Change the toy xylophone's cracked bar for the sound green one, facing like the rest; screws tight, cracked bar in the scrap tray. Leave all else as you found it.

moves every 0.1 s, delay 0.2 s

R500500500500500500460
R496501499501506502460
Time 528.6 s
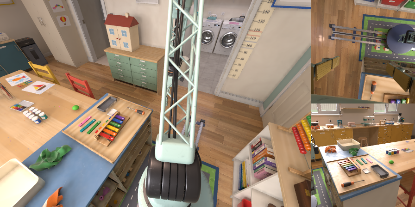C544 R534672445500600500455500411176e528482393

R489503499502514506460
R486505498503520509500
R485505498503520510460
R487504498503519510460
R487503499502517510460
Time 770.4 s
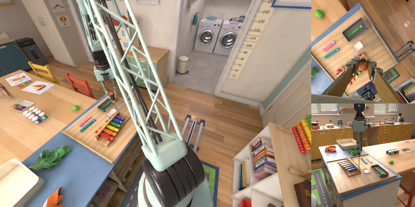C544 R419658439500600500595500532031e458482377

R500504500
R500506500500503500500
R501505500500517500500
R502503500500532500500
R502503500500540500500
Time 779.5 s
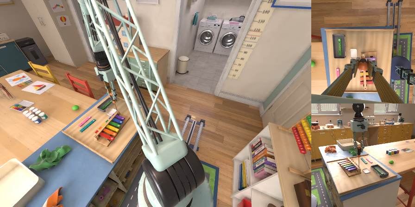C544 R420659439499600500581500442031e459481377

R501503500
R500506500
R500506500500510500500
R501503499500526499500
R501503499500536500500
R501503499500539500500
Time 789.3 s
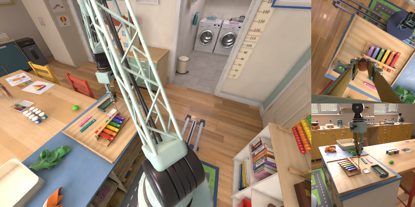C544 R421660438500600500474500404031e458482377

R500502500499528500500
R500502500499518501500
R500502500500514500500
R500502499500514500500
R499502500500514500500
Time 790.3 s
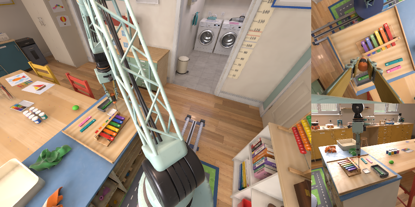C544 R420660437500600500412500452031e458481377

R499502500500537500500
R499502500500528500500
R499502500500519500500
R500502500500514500500
R500502500500513500500
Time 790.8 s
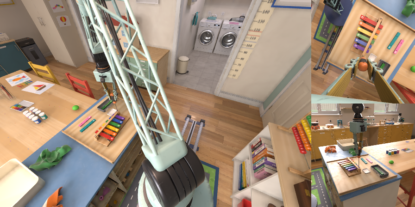C544 R420660437500600500402500518031e457482376

R500502500500513500500
R500502500500513500500
R500502500500520500500
R499502501499531500500
R499502501499538500500
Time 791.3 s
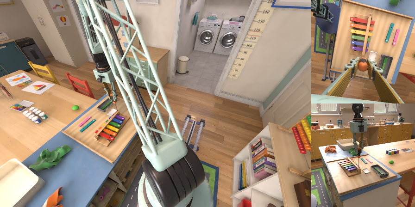C544 R420660437500600501410500543031e457482376

R499502501500540500500
R499502500500536500500
R499502500500526500500
R500502500500518500500
R500502500500514500500
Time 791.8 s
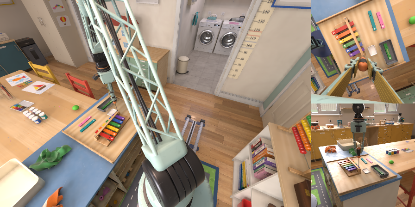C544 R419660438500600500452500588031e457482377

R500502500500513500500
R500502501500514500500
R500502500500515500500
R500502501500523500500
R500502501500534500500
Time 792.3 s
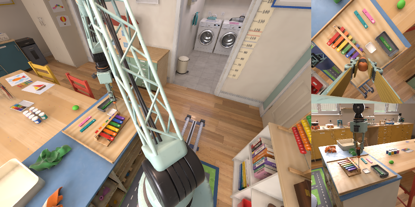C544 R419660438500600500482500598031e457482377

R500502501500540500500
R500503501500541500500
R500503501500537500500
R501502501500530500500
R501502500500522500500
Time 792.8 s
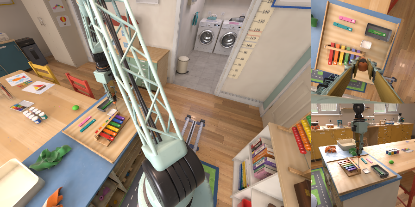C544 R419660438500600499541500591031e457482377

R500502500500514500500
R500502500500507500500
R500502500500503500500
hold
hold
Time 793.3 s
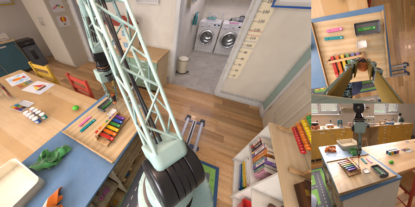C544 R419660439500600499570500571031e457482377

hold
R500500500
R500498500
R500496500
R500495500500497500500
R500497500500482500500
R500499500500467500500
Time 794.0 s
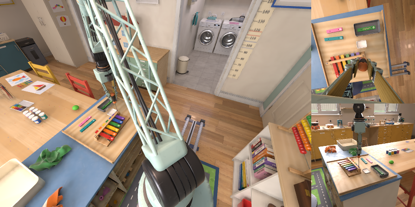C544 R419659438500600499571500571031e458482377

R500500499500460500500
R500500499500460500500
R500500499500460500500
R500500500500459500500
R500500500500460500500
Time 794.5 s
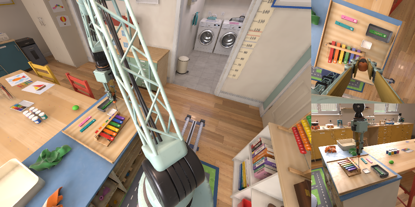C544 R419659438500600500521500598031e458481376

R500500499500460500500
R500500499500460500500
R500499499500460500500
R500500500500461500500
R501500500500461500500
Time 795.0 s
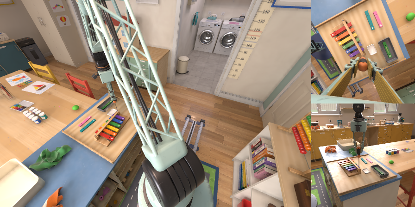C544 R419659438500600500440500580031e458481376

R501500500500461500500
R501499500500461500500
R500500500500461500500
R500500500500461500500
R501500500500462500500
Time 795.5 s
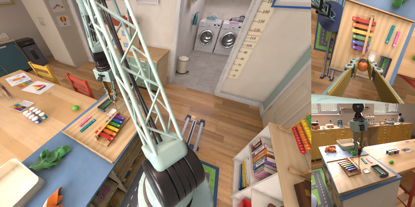C544 R420659438500600500401500517031e458481376

R501499500500461500500
R501500500500461500500
R500500500500461500500
R500500501500461500500
R500499501500461500500
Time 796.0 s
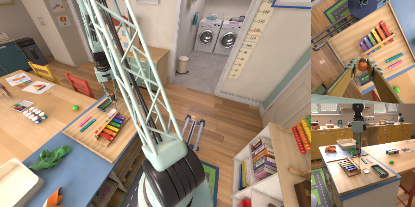C544 R420659438500600500416500446031e458481376

R501500500500461500500
R501500500501461500500
R500500501501461500500
R500499501500461500500
R500500501500461500500
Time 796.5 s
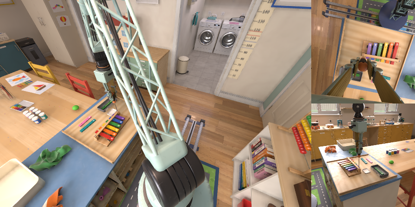C544 R420659438500600500476500403031e458481376

R500500500500461500500
R500500500500461500500
R500500500500461500500
R500500501500465500500
R499499501500471500500
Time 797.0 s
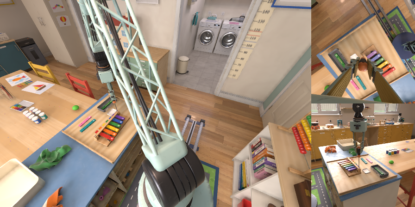C544 R420659438500600500549500413031e458481377

R499499500500479500500
R500500500500487500500
R500500500500493500500
R500500500
hold
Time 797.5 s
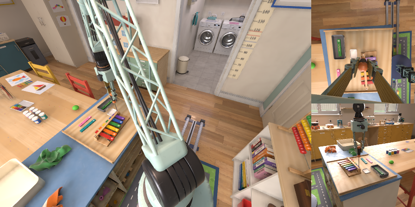C544 R420659439500600500580500440031e458481377

hold
R501501500
R502502500500499500500
R501504500
R500505500500503500500
R501504500500517500500
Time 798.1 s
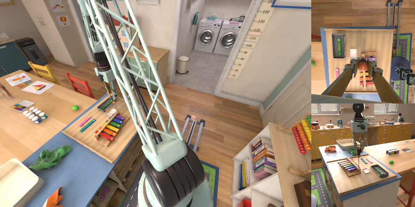C544 R420660439500600500582500443031e458482377

R501504499500531500500
R501503499500538500500
R500503499500540499500
R500503500499540499500
R500503500499539500500
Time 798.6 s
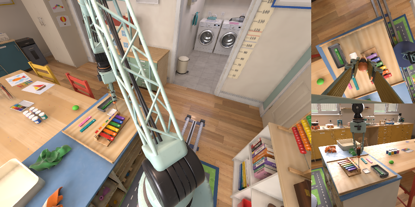C544 R420660438500600501539501408031e458482377

R500503499500539500500
R500503499500540500500
R500503499500540500500
R500503500500540500500
R500503499500540500500
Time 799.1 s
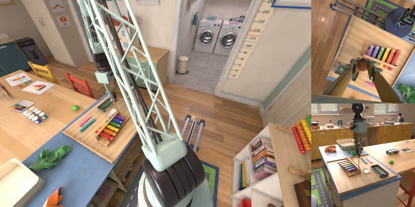C544 R421660438500600500466500406031e458482377

R499503500500539500500
R499503500500539500500
R499503500500540500500
R499503500500540500500
R499503500500539500500
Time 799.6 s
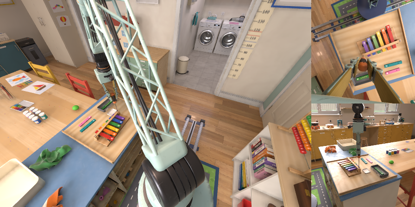C544 R420660438500600500411500455031e458482377

R499503500500539500500
R499503500500539500500
R500503500501539500500
R499503500501540500500
R499503500500540500500
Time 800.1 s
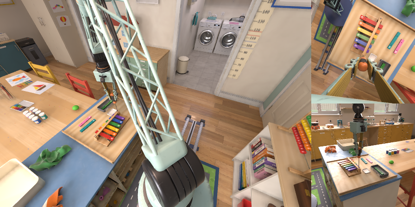C544 R420660438500600500402501520031e457482377

R499503501500540500500
R499503501500539500500
R500503500501539501500
R500503501501540500500
R499503501500541500500
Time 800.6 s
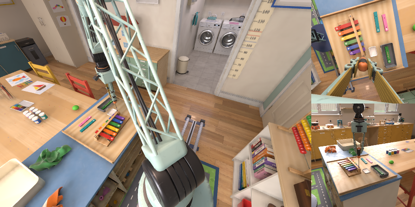C544 R419660438501600500442501581031e457482377

R499503502500542500500
R500503501501542500500
R501503501501541500500
R500503502501542500500
R500503501501538500500
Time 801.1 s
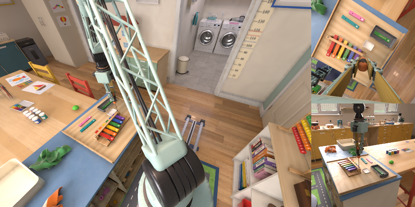C544 R419660438500600499516501599031e457483378

R500503501501531500500
R500503501501522500500
R500502501501515500500
R501502500501508500500
hold
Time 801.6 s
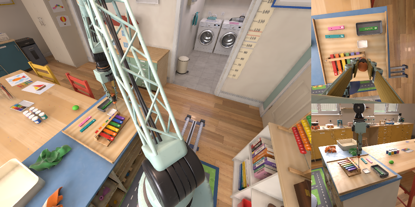C544 R419660439500600499569501572031e457483378

hold
hold
R500500501
R500498500
R500496500
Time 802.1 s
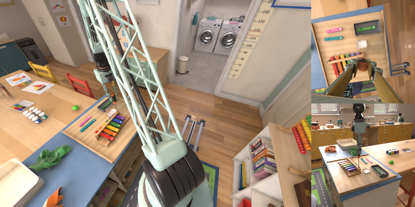C544 R419660439500600499571501571031e458482378

R500495500501498500500
R500497500500483500500
R500499500500467499500
R500500500500460499500
R500500499500459500500
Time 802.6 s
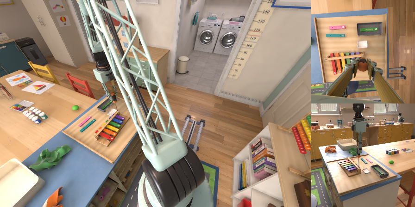C544 R419659439500600500557500582031e458481376

R500500499500459500500
R500500500500460500500
R500499500499460500500
R500500500499461500500
R500500499500462500500
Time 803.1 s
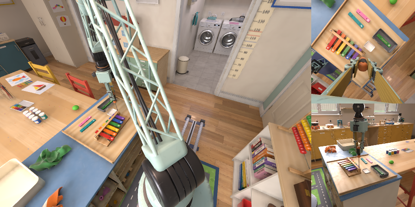C544 R419659438500600500482500598031e458481376

R500500499500461500500
R501499500500461500500
R501500500500461500500
R501500500500461500500
R500500500500461500500
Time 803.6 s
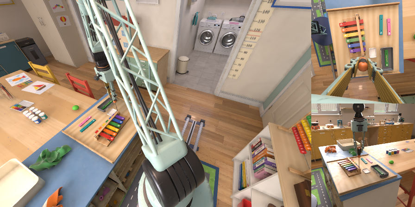C544 R420659438500600500415500553031e458481376

R500500500500461500500
R500500500500462500500
R501499500500462500500
R501499500500461500500
R501500500500461500500
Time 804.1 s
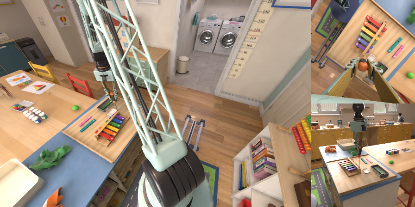C544 R420659438500600500402500482031e458481376

R500500501500461500500
R500500501500461500500
R500500500500461500500
R500500500500461500500
R500500500501461500500
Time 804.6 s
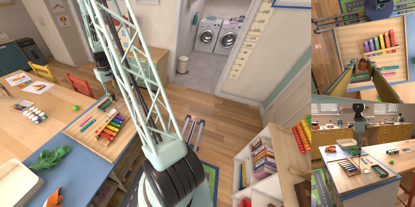C544 R420659438500600500441500419031e458481377

R500500501501461500500
R500499501500461500500
R500499501500462500500
R500500500500461500500
R500500500500461500500
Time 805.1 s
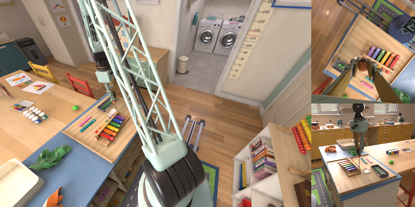C544 R420659439500600500504500400031e458481376

R500500500500461500500
R500500500500464500500
R500500500500470500500
R500500500500478500500
R500500500500486500500
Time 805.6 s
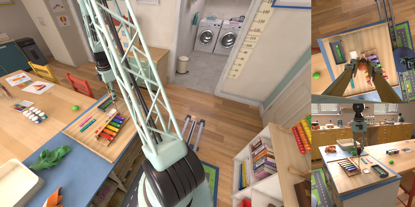C544 R420659439500600500572500431031e458481377

R500500500500493500500
R500499500500497500500
hold
hold
hold
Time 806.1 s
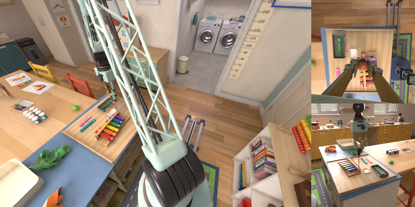C544 R420659439500600500581500442031e458481377

R500501500
R501502500
R501505500
R500506500500502500500
R500504500500516500500
R500503499500532500500
R501502499500539500500
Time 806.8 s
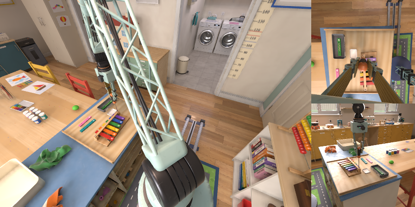C544 R420661439499600500579500439031e458482377

R500502499500539500500
R500502500499539500500
R500502500499540500500
R500502500500540500500
R500502499500539500500
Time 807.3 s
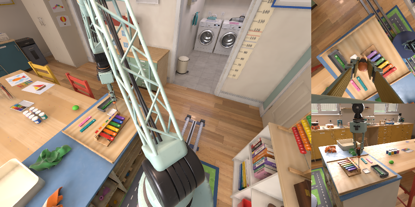C544 R420661438500600500518500402031e458482377

R500502499500539500500
R500502499500540501500
R500502500500540501500
R499502500499540500500
R499502500499540500500
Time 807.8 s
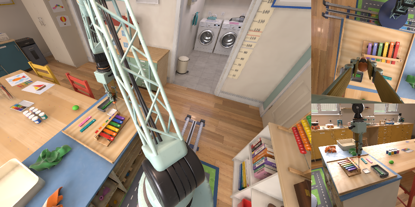C544 R420661438500600501446501416031e458482377

R499502499500539500500
R500502499501539501500
R499502500500540501500
R499502500500540500500
R499502500500539500500
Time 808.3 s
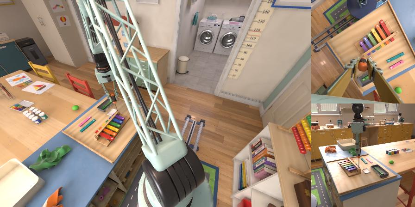C544 R420661438500600501403500475031e458482377

R499502500500539500500
R499502500500540501500
R499502501500540501500
R499502501500539500500
R499502501500539500500
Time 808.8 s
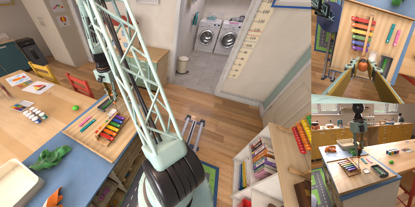C544 R420661437500600500413500549031e457482377

R499502501500540500500
R500502500501540501500
R499502501501541501500
R499502501501541500500
R499502501500541500500
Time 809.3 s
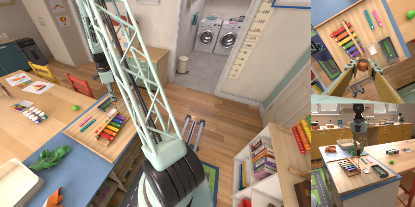C544 R419661438500600500470500595031e457482377

R500502501501542500500
R500502502501542501500
R500502502501537500500
R500502501501531500500
R500502501501523500500
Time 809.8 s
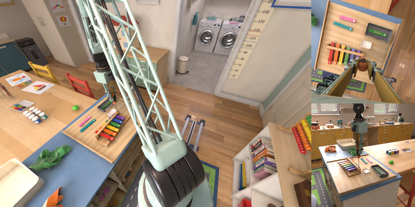C544 R419661438500600499545501589031e457483378

R501502501501515500500
R500502501500508500500
hold
hold
R500500500501500500500
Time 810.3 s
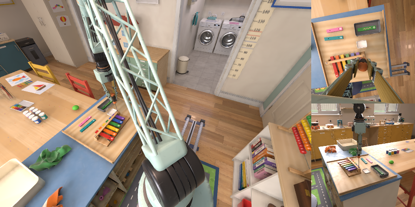C544 R419661439500600499571501571031e457483378

R500498500
R500496500
R501495500500497500500
R500497500500483500500
R500499500500467500500
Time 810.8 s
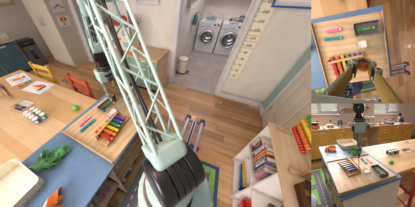C544 R419660439500600500571500571031e457482377

R499500499500460500500
R500500499500460500500
R500500500500460500500
R500500500500460500500
R500500499500460500500
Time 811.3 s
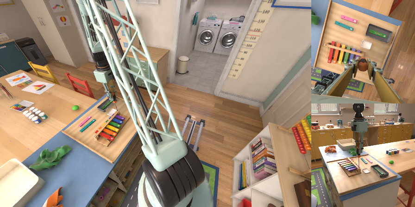C544 R419659438500600500521500598031e458482376

R500500499500460500500
R501499500500461500500
R501499500500461500500
R501500499500461500500
R500500499500461499500
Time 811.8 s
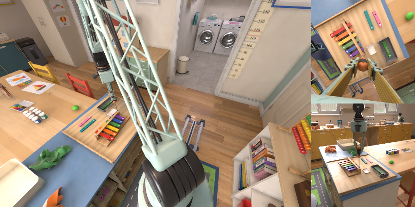C544 R419659438500600500441500581031e458481376

R500500500500461499500
R500500500500461500500
R501500500500462500500
R501499500500461500500
R501500500500461500500
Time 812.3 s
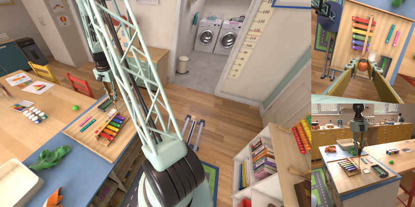C544 R420659438500600500402500519031e458481376

R501500501500461500500
R500500501500461500500
R500499500500461500500
R501500500500461500500
R501500500500461500500
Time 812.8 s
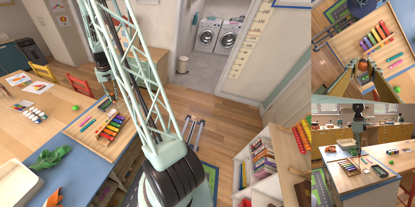C544 R420659438500600500412500453031e458481376

R500500501500462500500
R500500501500461500500
R500500501500461500500
R500500500500461500500
R500499500501461500500
